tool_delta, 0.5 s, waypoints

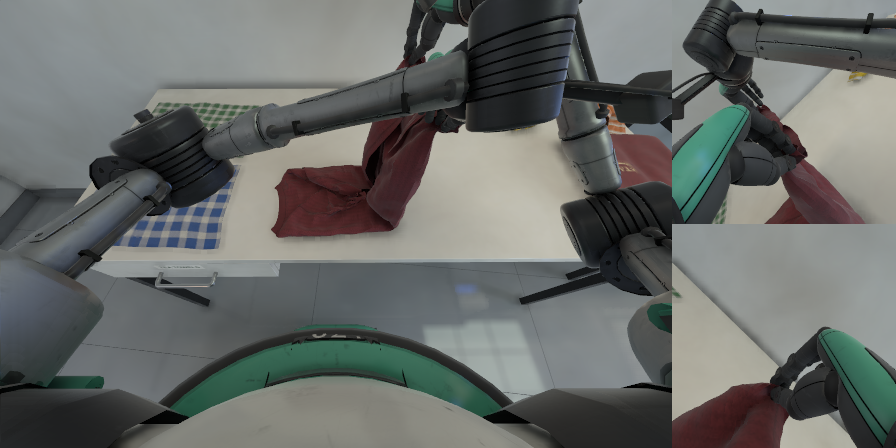R 152 214 529, -10 93 34, -28 -36 89, 0, tips 14 36 124, 21 48 125, 8 49 126, -13 47 121, -28 49 109. L 171 215 308, 10 94 33, -27 35 -90, 0, tips 16 -44 124, 22 -57 125, 4 -53 125, -13 -50 121, -28 -52 110. Base. Head 0 54. Camera 1322, 0 86 51, 100 0 0

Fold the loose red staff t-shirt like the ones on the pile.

R446473535507499500500t505536482i497481491m497490494r500500500l500500500 L552495546494500500500t504466481i498519492m500508496r500500500l500500500 B500500500
